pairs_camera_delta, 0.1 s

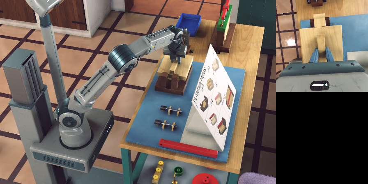R 196 -161 2117, 14 50 86, 95 18 -25, 24. Base. Camera 1398, -4 -75 -66

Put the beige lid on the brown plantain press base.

position x=+1 y=+2 z=+4 grip=-23 | base forward=+0 left=+0 turn_left=+0.0
